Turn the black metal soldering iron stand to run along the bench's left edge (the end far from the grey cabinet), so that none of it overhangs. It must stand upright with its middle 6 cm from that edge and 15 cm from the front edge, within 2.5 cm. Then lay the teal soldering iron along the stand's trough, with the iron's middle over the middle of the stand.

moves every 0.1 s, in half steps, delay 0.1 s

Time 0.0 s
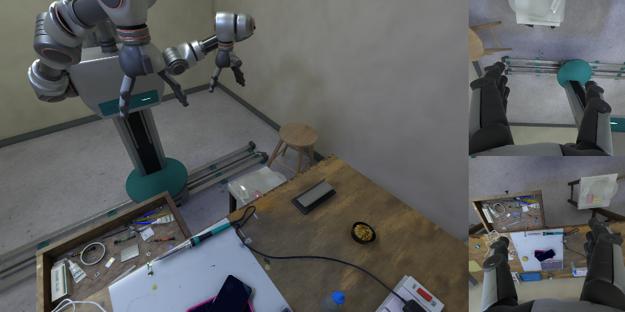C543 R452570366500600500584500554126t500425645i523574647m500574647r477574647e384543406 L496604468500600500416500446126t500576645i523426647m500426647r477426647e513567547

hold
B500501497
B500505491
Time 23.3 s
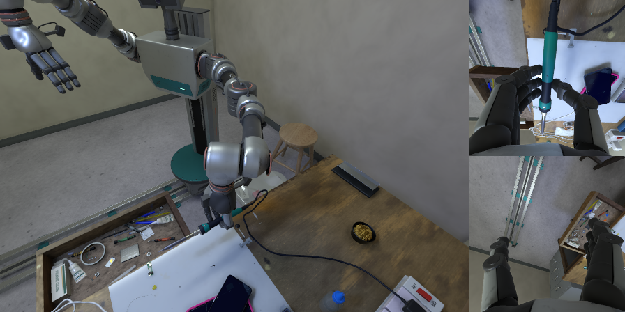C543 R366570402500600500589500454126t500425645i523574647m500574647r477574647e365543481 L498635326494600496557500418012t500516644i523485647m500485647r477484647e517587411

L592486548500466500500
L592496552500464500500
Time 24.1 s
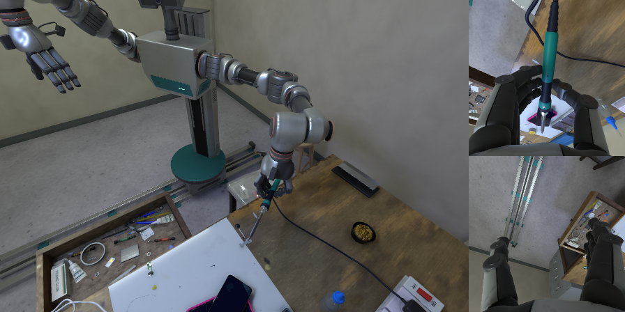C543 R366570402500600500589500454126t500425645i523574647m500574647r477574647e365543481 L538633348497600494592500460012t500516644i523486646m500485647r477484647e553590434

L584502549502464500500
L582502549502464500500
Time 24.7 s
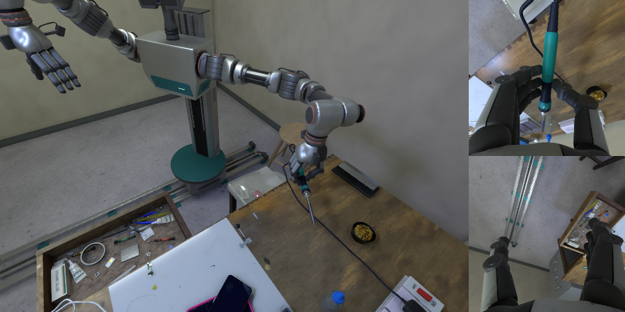C543 R366570402500600500589500454126t500425645i523574647m500574647r477574647e365543481 L564634363499600493600501498012t500516644i523486646m500486647r477484647e564595448

L586502550502462500500
L590502550502464498500
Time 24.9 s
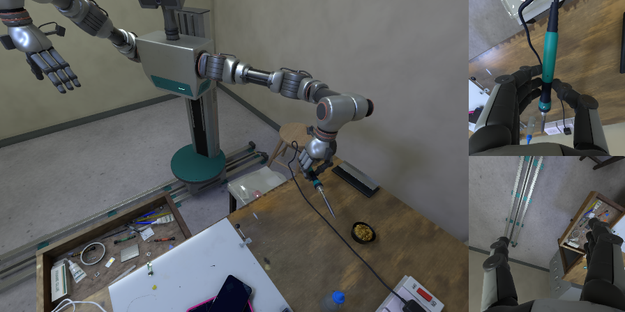C543 R366570402500600500589500454126t500425645i523574647m500574647r477574647e365543481 L576634370500600493599501517012t500516644i523486646m500486647r477484647e568597455

L590502550500466498500e513516531
L590502552500466500500e511518528
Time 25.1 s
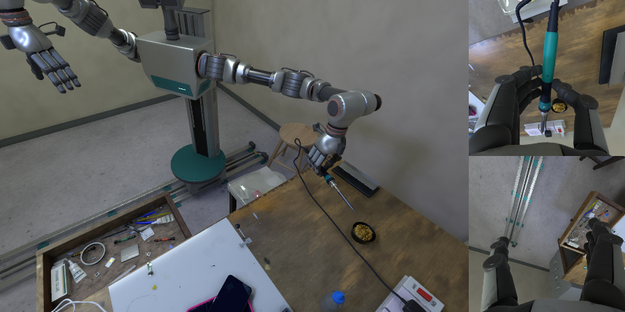C543 R366570402500600500589500454126t500425645i523574647m500574647r477574647e365544481 L587635375502600493595501530012t500516644i523486646m500486647r477484647e570599459

L592504552500466500500e509516522
L590506552502470498500e509506520
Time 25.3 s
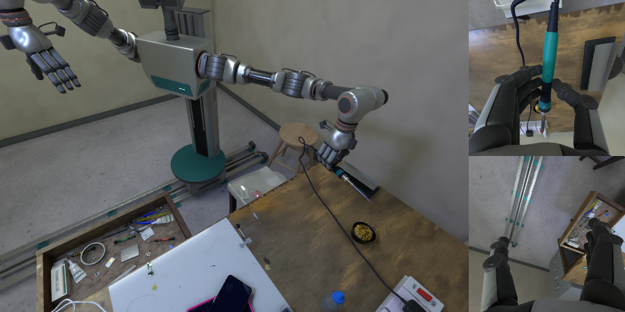C543 R366570402500600500589500454126t500425645i523574647m500574647r477574647e365543481 L597635381502600493591501542012t500516644i523486646m500486647r477484647e571601461

L588508550502474498500e505504516
L582518547500484498500
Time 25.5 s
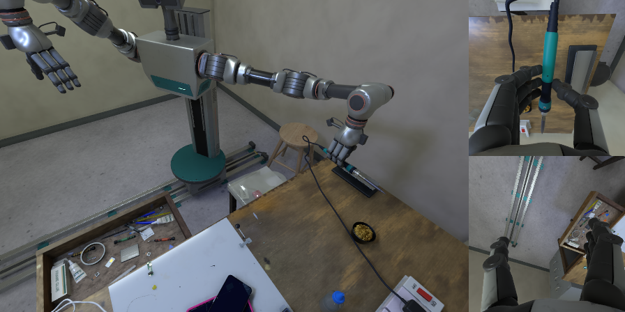C543 R366570402500600500589500454126t500425645i523574647m500574647r477574647e365543481 L607636387503600494585501552012t500516644i523486647m500486647r477484647e571601463

L572530539
L553540530
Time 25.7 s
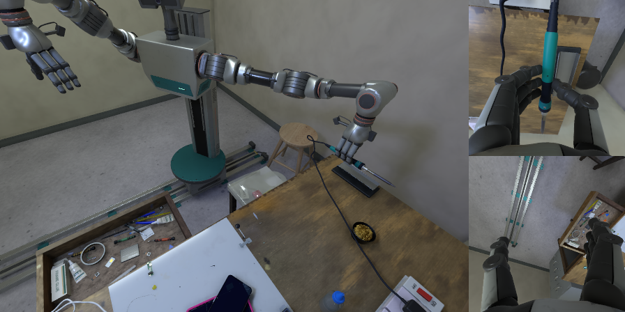C543 R366570402500600500589500454126t500425645i523574647m500574647r477574647e365543481 L616639392503600494582501557012t500516644i523486647m500486647r477485647e572602464

L535546521
L520544511
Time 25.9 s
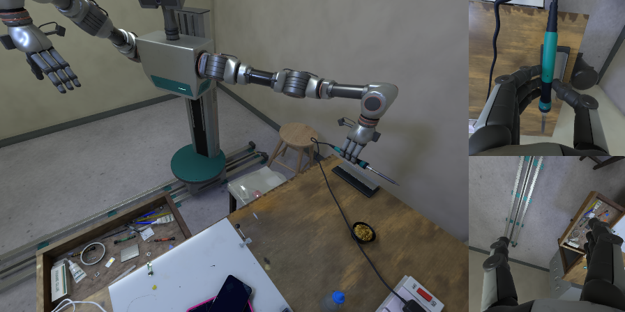C543 R366570402500600500589500454126t500425645i523574647m500574647r477574647e365543481 L621644395503600494583501556012t500516644i523486647m500485647r477485647e572603465

L510536506
L504520502
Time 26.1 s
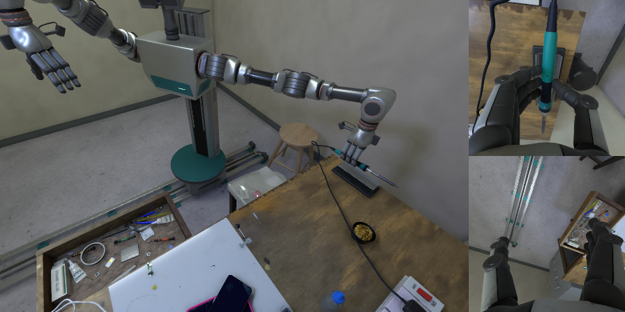C543 R366570402500600500589500454126t500425645i523574647m500574647r477574647e365543481 L623647396503600494583501556012t500516644i523485647m500485647r477485647e572603466

hold
hold
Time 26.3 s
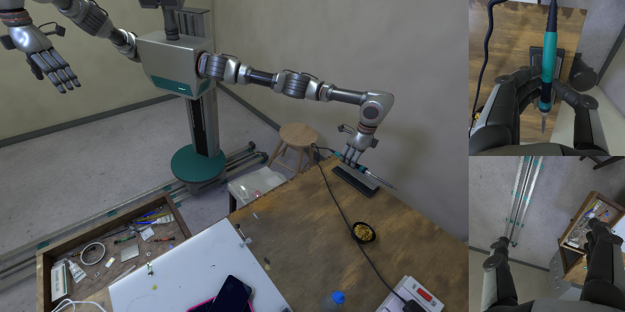C543 R366570402500600500589500454126t500425645i523574647m500574647r477574647e365543481 L624650396504600494583500556012t500516644i523485647m500485647r477485647e572604466

Lt500478490
hold
L500500500
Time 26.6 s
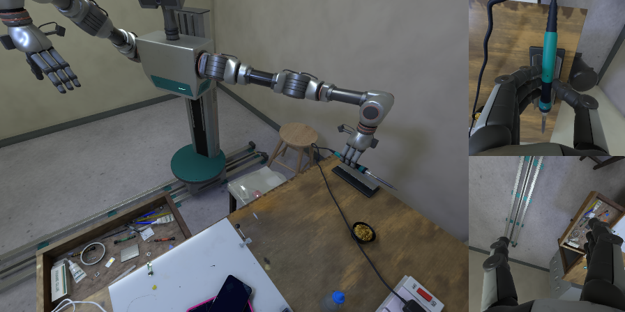C543 R366570402500600500589500454126t500425645i523574647m500574647r477574647e365543481 L624650396504600494583500556012t500516644i523486647m500486647r477485647e572604466

hold
hold
L498510500502502500500
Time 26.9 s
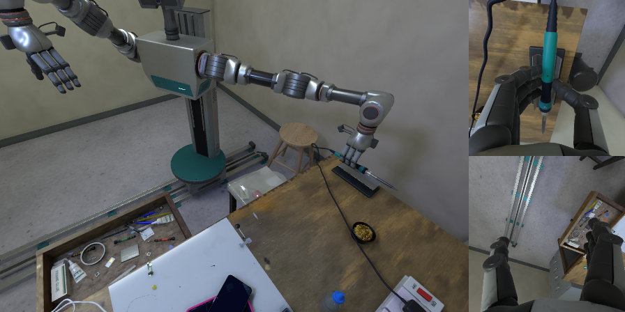C543 R366570402500600500589500454126t500425645i523574647m500574647r477574647e365543481 L624650396504600494583500556012t500516644i523486647m500486647r477485647e572604466

L498520498
L500524498
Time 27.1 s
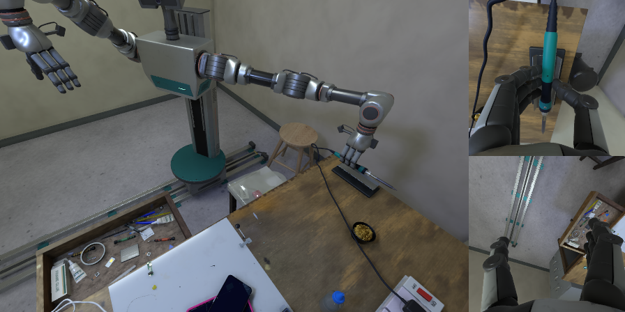C543 R366570402500600500589500454126t500425645i523574647m500574647r477574647e365543481 L623652396504600495583500556012t500516644i523486647m500486647r477485647e572604466

L500522498
L498518498
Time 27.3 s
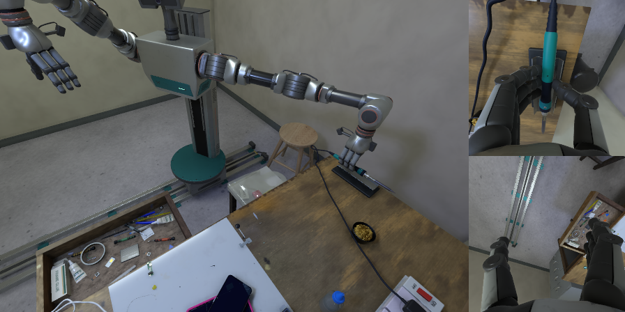C543 R366570402500600500589500454126t500425645i523574647m500574647r477574647e365543481 L624655396504600495583500556012t500516644i523486647m500486647r477485647e572605466

L498512500
L500508502
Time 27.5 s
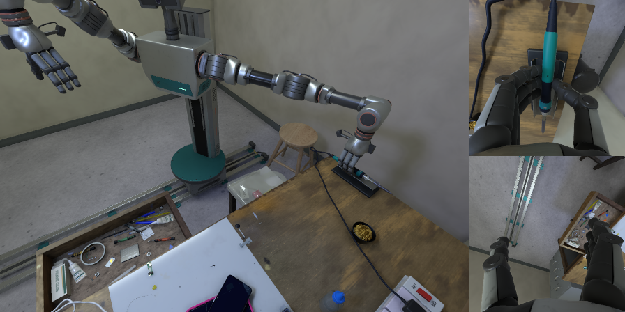C543 R366570402500600500589500454126t500425645i523574647m500574647r477574647e365543481 L623656396504600495583500556012t500516644i523486646m500486647r477485647e572605466

hold
L502506500
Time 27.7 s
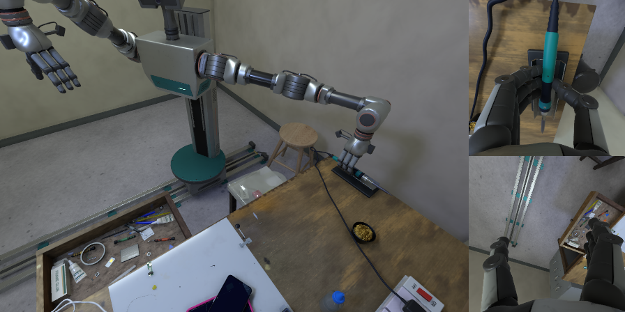C543 R366570402500600500589500454126t500425645i523574647m500574647r477574647e365543481 L623656396503600495583500556012t500516644i523486646m500486646r477485647e572605466

hold
Lt500483493i500510496m500511496r500511496
Lt500494498i500503499m500504499r500504499
L502504500t500501500i500499500m500499500r500499500
L502500500i500498500r500499500
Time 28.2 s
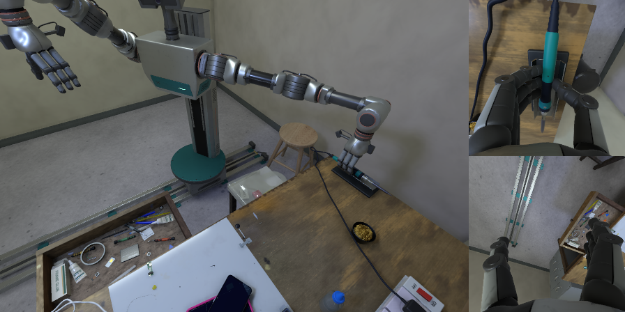C543 R366570402500600500589500454126t500425645i523574647m500574647r477574647e365543481 L623656396503600495583500555013t500516644i523486646m500486647r477485647e572605465

L502494500t500502500i500498500m500498500r500498500
L500482502t500503500i500497500m500497500r500497500
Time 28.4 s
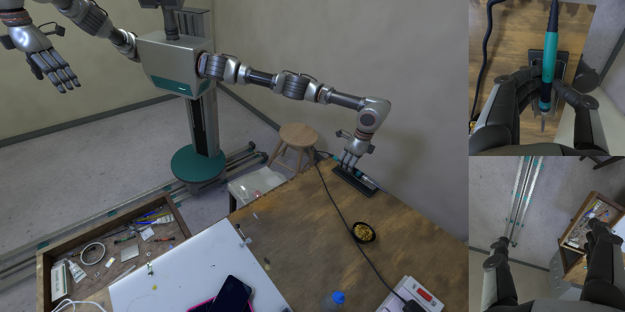C543 R366570402500600500589500454126t500425645i523574647m500574647r477574647e365543481 L623656396503600495583500555015t500517644i523484646m500484647r477483647e572605465

L498468504t500507500i500494500m500493500r500494500
L496448508t500513500i500488500m500488500r500489500
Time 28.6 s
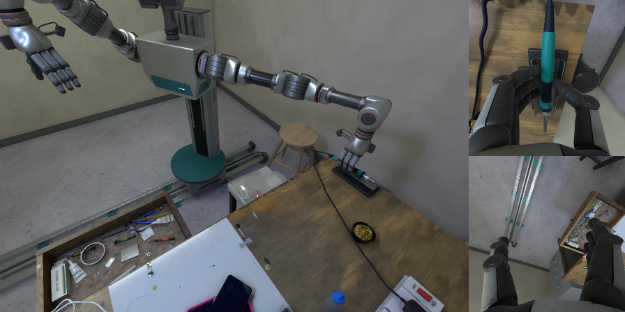C543 R366570402500600500589500454126t500425645i523574647m500574647r477574647e365543481 L623654396503600495583500556019t500519645i523482647m500483647r477482647e572604466

L491432512t500517500i500483500m500485500r500485500e502496510
L485432521m500487500r500487500
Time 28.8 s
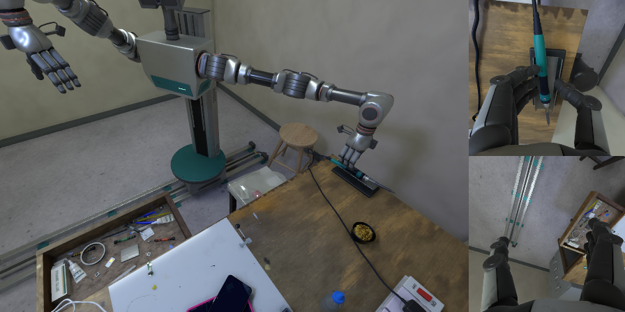C543 R366570402500600500589500454126t500425645i523574647m500574647r477574647e365543481 L623649397504600494583500556028t500523645i523478646m500478647r477478647e573603467

L483438527
L483448531t500504500
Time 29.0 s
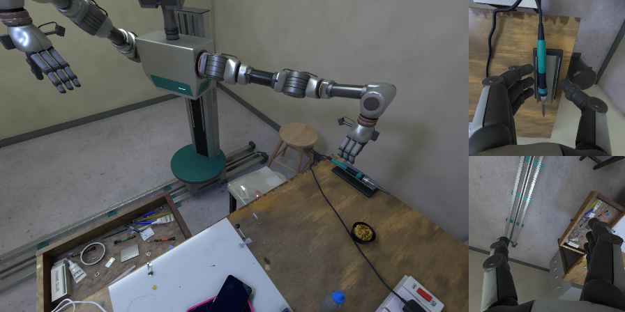C543 R366570402500600500589500454126t500425645i523574647m500574647r477574647e365543481 L621641399504600494583500555046t500533645i523468647m500469647r477469647e573603469

L483460529e509494530
L489480516
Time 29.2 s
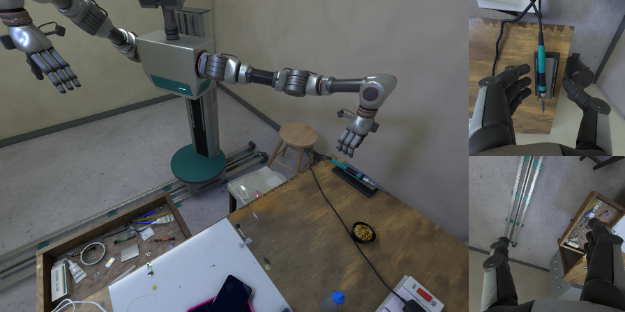C543 R366570402500600500589500454126t500425645i523574647m500574647r477574647e365543481 L619635402504600494583500555052t500536645i523465647m500466647r477465647e574603472

L496494504
hold
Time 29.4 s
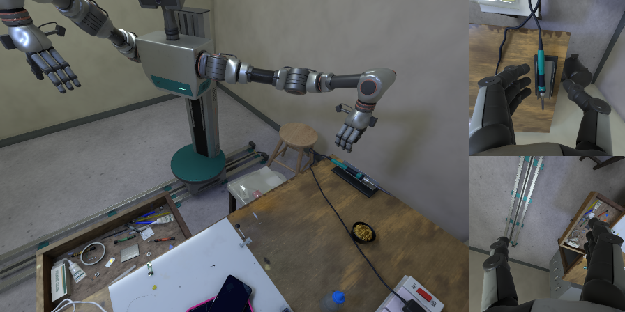C543 R366570402500600500589500454126t500425645i523574647m500574647r477574647e365544481 L618632404504600494583500556053t500537645i523465647m500465647r477465647e575603474

hold
hold
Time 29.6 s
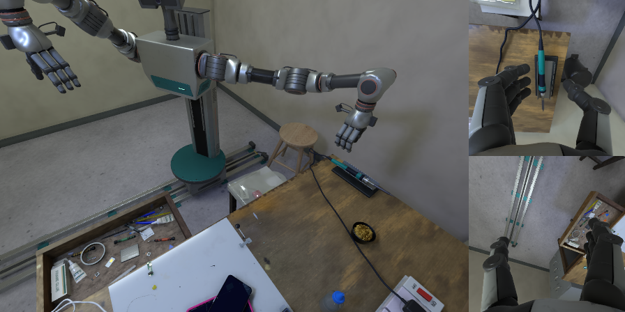C543 R366570402500600500589500454126t500425645i523574647m500574647r477574647e365544481 L618632404504600495583500556053t500537645i523464647m500465647r477465647e575603474

hold
hold
